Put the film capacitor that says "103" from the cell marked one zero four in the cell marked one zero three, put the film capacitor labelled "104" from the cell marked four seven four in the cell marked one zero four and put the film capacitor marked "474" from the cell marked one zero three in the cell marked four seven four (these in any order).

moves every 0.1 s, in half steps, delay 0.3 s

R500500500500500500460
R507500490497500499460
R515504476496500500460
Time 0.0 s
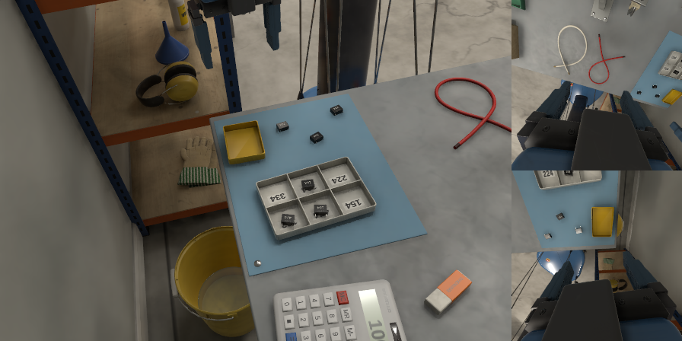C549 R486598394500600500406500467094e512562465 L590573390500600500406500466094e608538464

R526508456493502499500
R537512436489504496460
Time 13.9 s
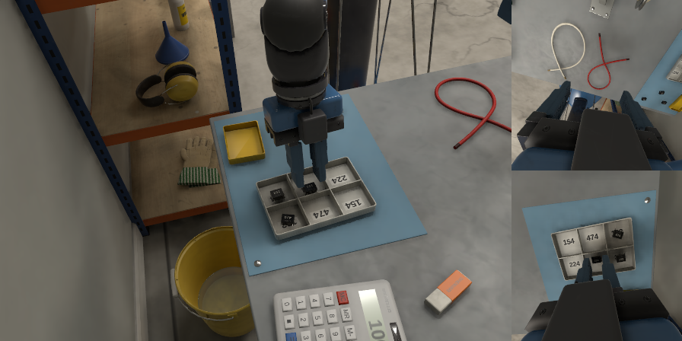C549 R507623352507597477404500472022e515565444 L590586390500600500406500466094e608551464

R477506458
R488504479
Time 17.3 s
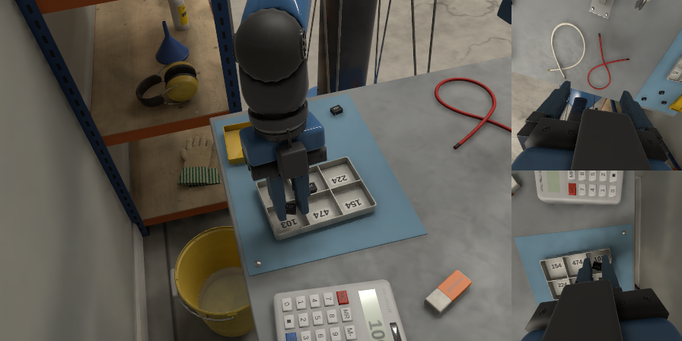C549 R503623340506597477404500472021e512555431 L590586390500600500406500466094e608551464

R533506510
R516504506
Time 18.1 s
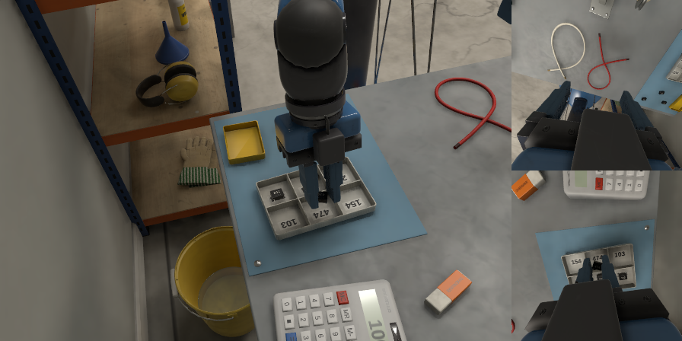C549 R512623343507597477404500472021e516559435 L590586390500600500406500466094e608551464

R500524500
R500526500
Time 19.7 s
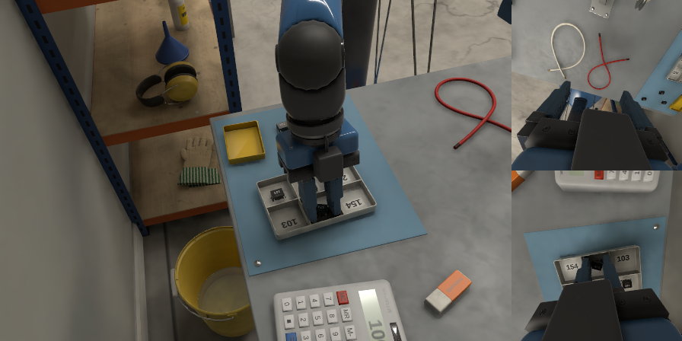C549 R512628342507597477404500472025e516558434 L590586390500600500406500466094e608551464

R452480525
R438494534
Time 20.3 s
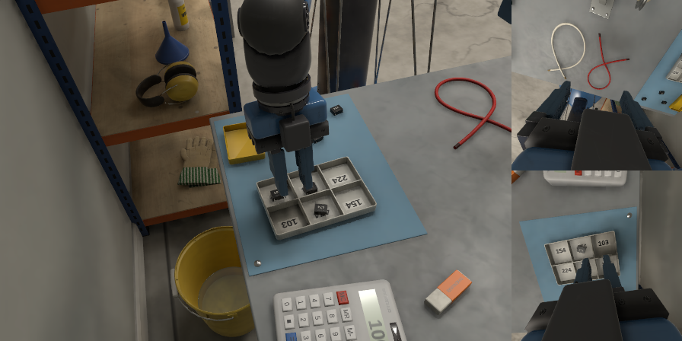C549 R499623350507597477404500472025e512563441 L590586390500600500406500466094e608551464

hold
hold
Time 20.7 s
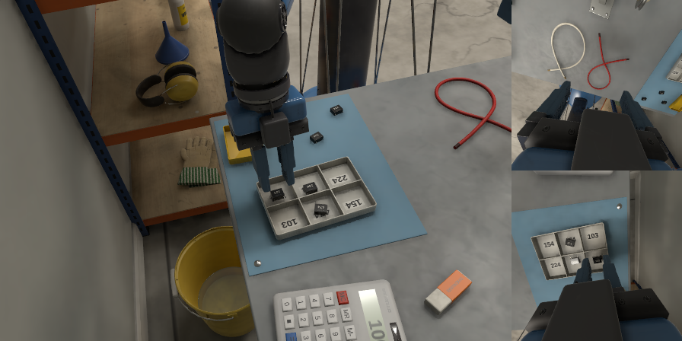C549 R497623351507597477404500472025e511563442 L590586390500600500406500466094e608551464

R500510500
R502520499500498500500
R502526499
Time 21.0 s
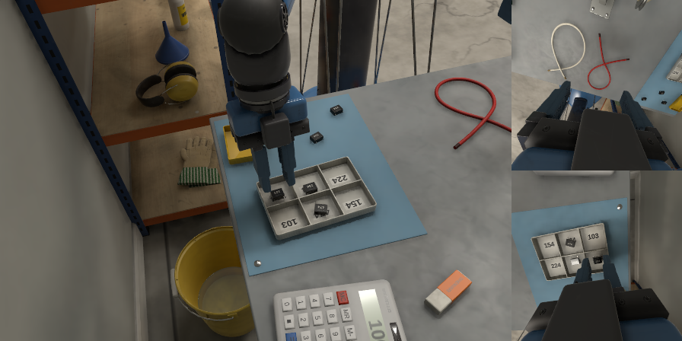C549 R497623351507597477404500472025e511563442 L590586390500600500406500466094e608551464

R501526497
R500522500
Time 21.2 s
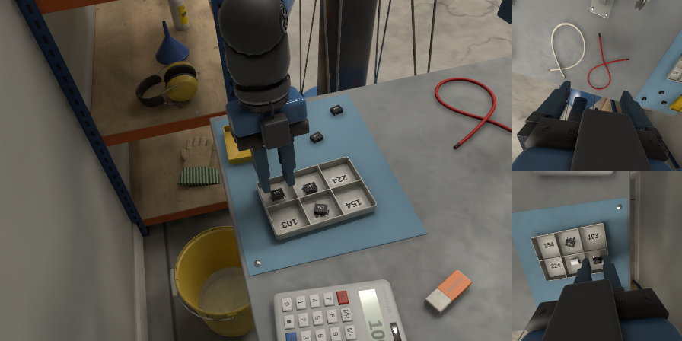C549 R497625351507597477404500472025e511563442 L590586390500600500406500466094e608551464

R501514502
R501506502
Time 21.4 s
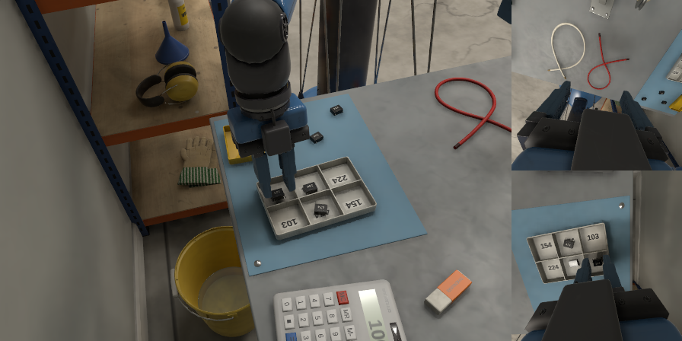C549 R497628351507597477404500471025e511563441 L590586390500600500406500466094e608551464

hold
R500500500
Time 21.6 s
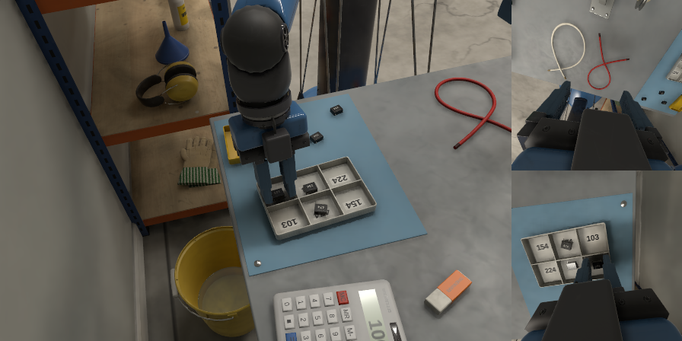C549 R497630350507597477404500471025e511563441 L590586390500600500406500466094e608551464

R500500500500500500488
hold
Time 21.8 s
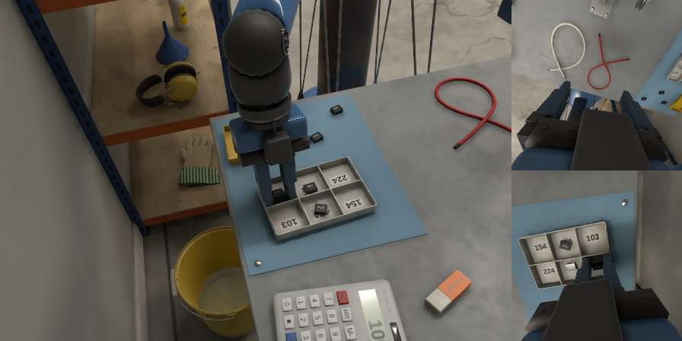C549 R497631351507597477404500471025e511563441 L590586390500600500406500466094e608551464

hold
hold
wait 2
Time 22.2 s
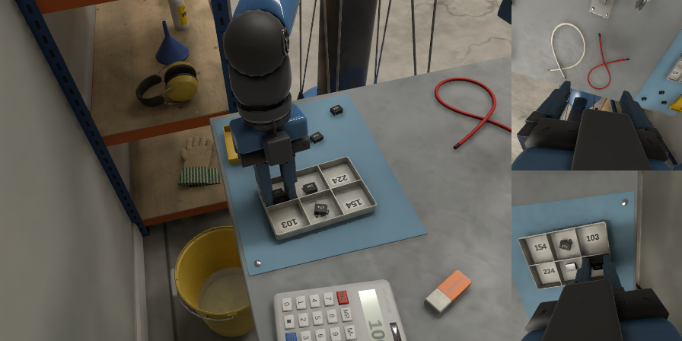C549 R497631350507597477404500471025e511563441 L590586390500600500406500466094e608551464

hold
hold
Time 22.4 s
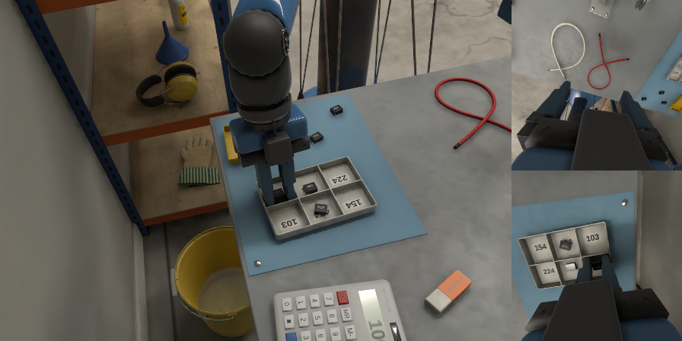C549 R497631350507597477404500471017e511563441 L590586390500600500406500466094e608551464

R500480500
R499462498
R503460492
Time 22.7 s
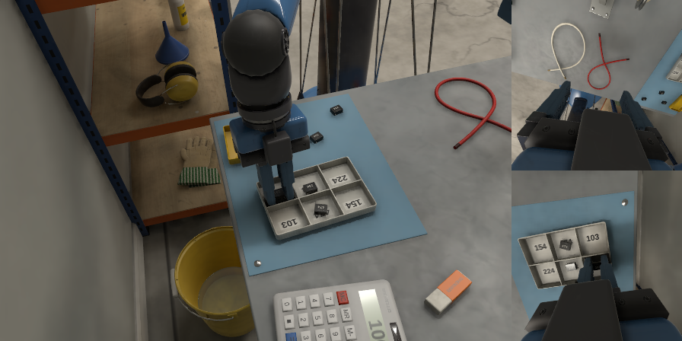C549 R497630351507597477404500471017e511563441 L590586390500600500406500466094e608551464

R507466482
R511480465
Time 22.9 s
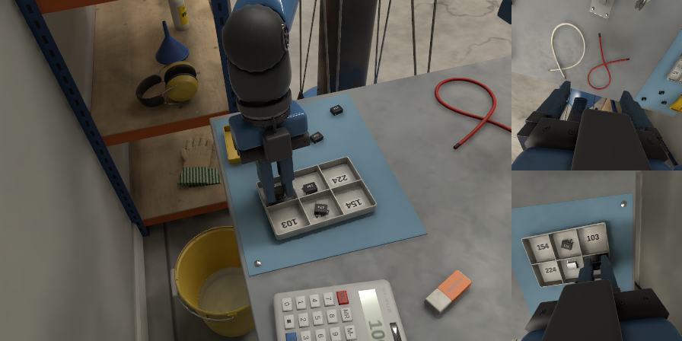C549 R497627350507597477404500471017e511563441 L590586390500600500406500466094e608551464

R512494453
R512502458
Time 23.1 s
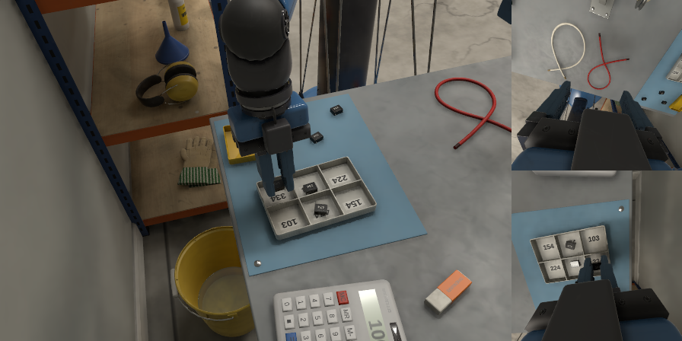C549 R498622347507597477404500471017e511562440 L590586390500600500406500466094e608551464

R510504467
R506504484498502501500
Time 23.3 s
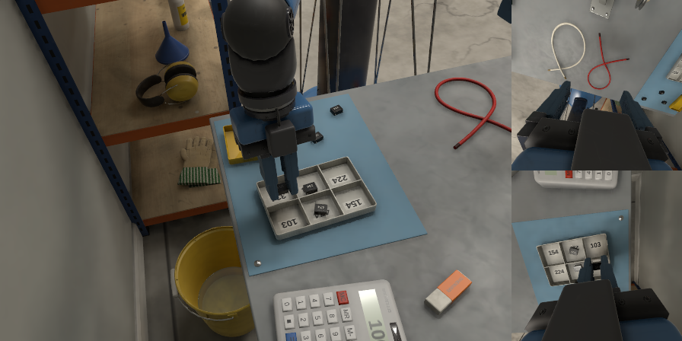C549 R500622342507597477404500471017e511558435 L590586390500600500406500466094e608551464

hold
R499500503
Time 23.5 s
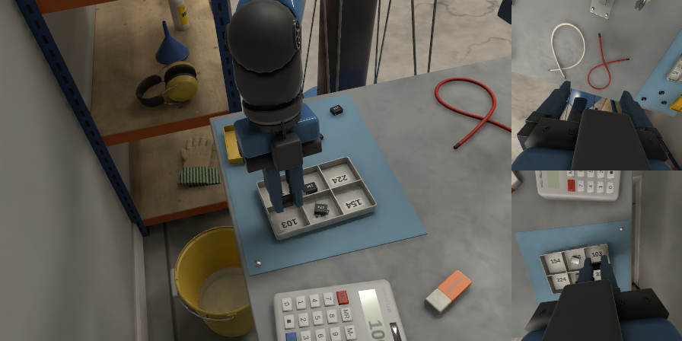C549 R501623339507597477404500472017e511554431 L590586390500600500406500466094e608551464

hold
hold
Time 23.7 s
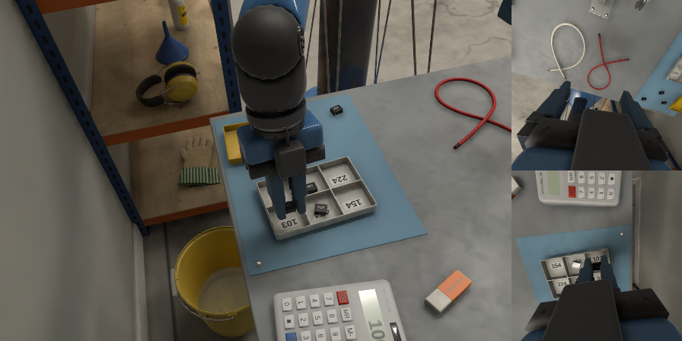C549 R501623339506597477404500472017e511554430 L590586390500600500406500466094e608551464

hold
R500510500
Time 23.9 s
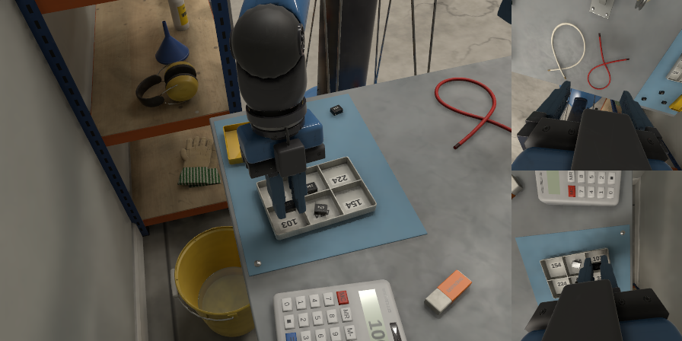C549 R501623339506597477404500472017e511554430 L590586390500600500406500466094e608551464

R499520503
R499526503
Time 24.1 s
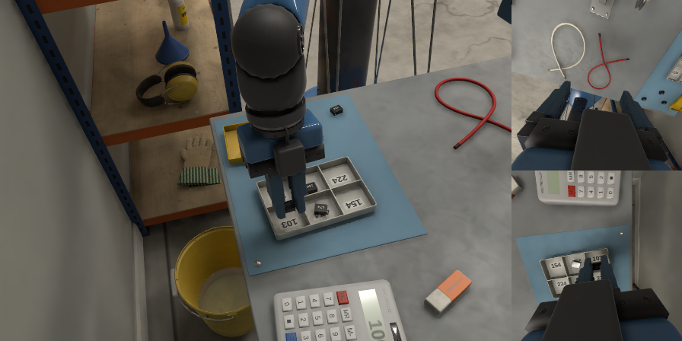C549 R500624339506597477404500472017e511554430 L590586390500600500406500466094e608551464

R500526500
R500522500
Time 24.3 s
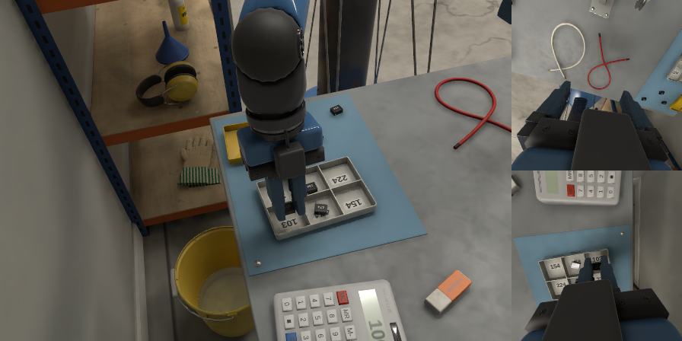C549 R500626339506597477404500472017e511554430 L590586390500600500406500466094e608551464

R500514500500500500510
R500506500500500500506
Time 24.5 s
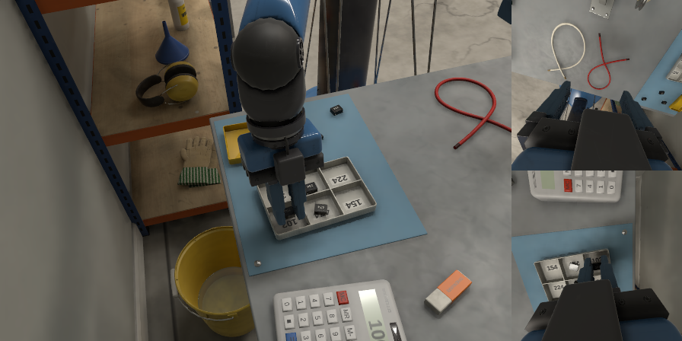C549 R500629339506597477404500472017e511553429 L590586390500600500406500466094e608551464

hold
hold
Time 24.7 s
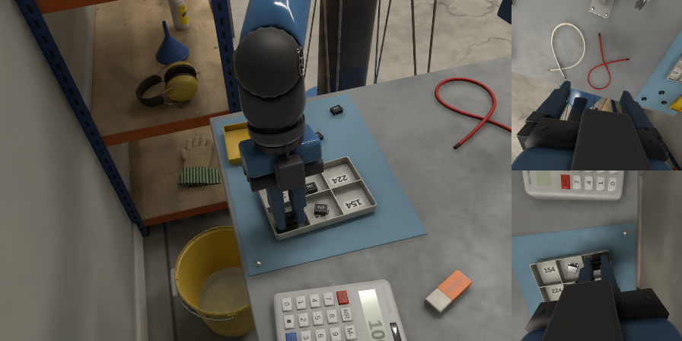C549 R500631339506597477404500472017e511552428 L590586390500600500406500466094e608551464

hold
hold
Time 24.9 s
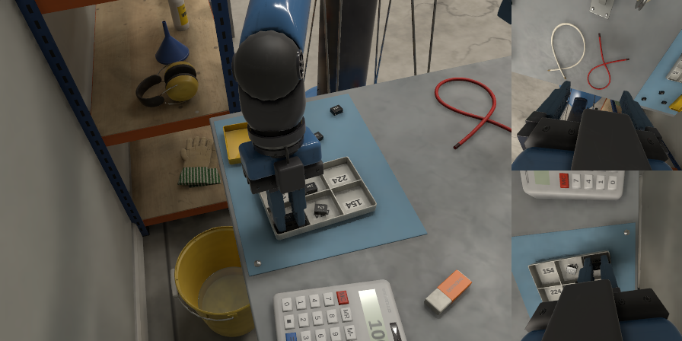C549 R500631339506597477404500472023e511552428 L590586390500600500406500466094e608551464

hold
hold
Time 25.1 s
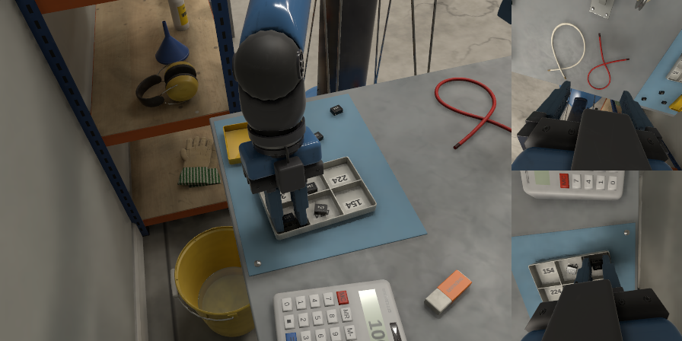C549 R500631339506597477404500472023e511552428 L590586390500600500406500466094e608551464

R500482500
R500460500
R497440503
R493424503500500500540
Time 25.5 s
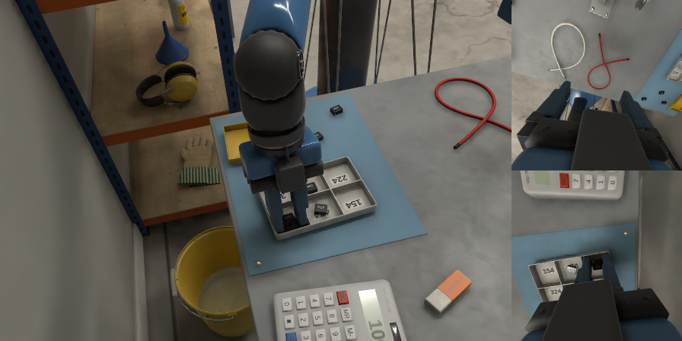C549 R500630339506597477404500472023e511553429 L590586390500600500406500466094e608551464

R485414505500500500540
R477412508500500500540
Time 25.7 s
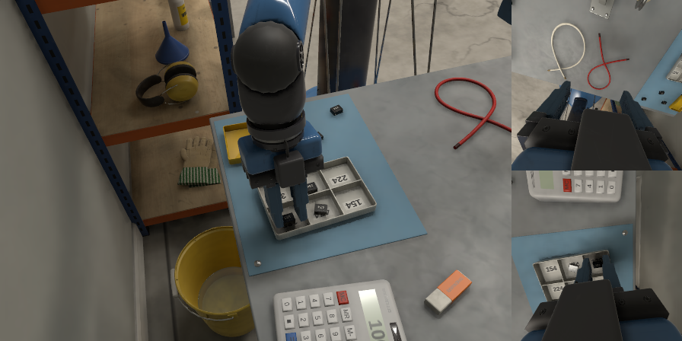C549 R500625339506597477404500472023e511554431 L590586390500600500406500466094e608551464

R472424510502500499540
R471440508502500499540
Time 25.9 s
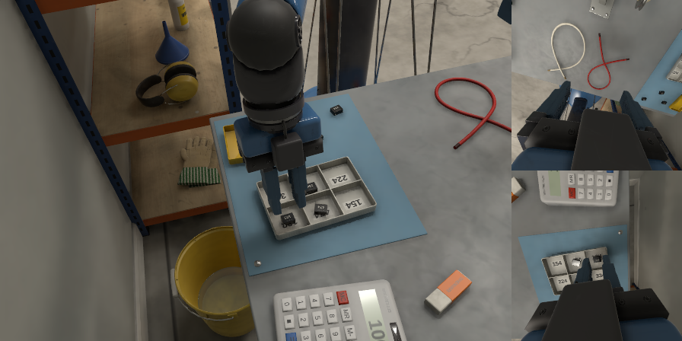C549 R499614340506597476404499472023e510555432 L590586390500600500406500466094e608551464

R475460507500500500533
R485476505
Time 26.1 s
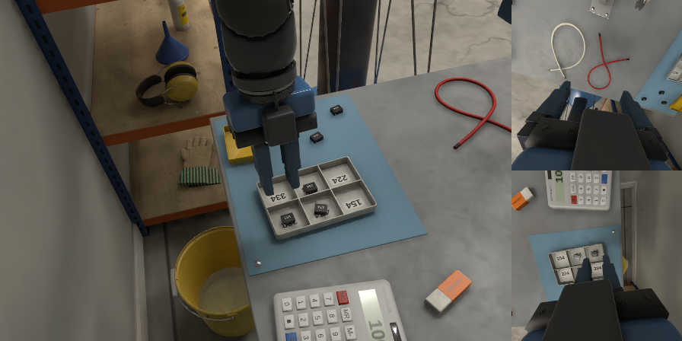C549 R496605341506597477404500472037e509555432 L590586390500600500406500466094e608551464

R493488503
hold
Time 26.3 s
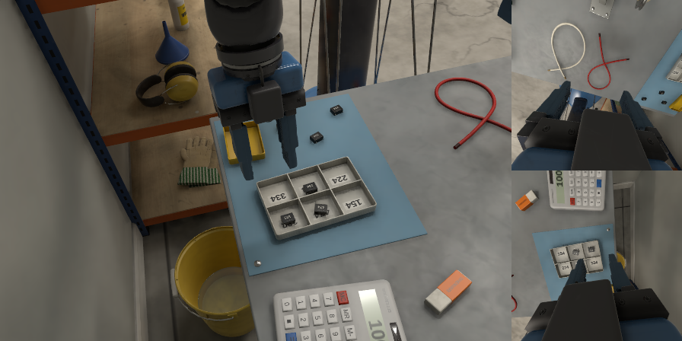C549 R493600341506597476404500472063e508555432 L590586390500600500406500466094e608551464

hold
hold
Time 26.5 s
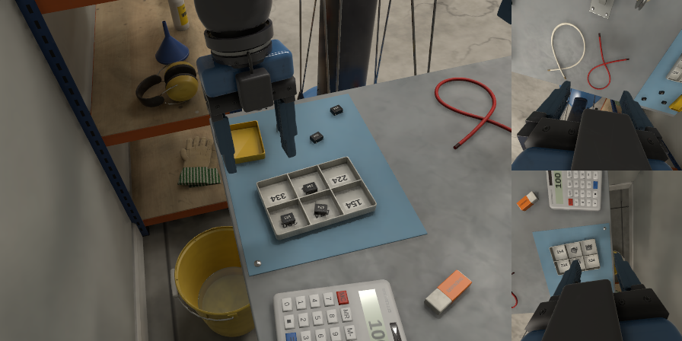C549 R492599342506597477404500472064e507555432 L590586390500600500406500466094e608551464

hold
hold
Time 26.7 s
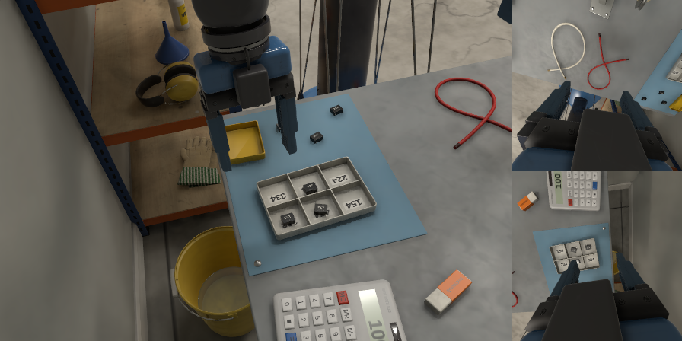C549 R492599342506597477404500472070e507555432 L590586390500600500406500466094e608551464

hold
hold
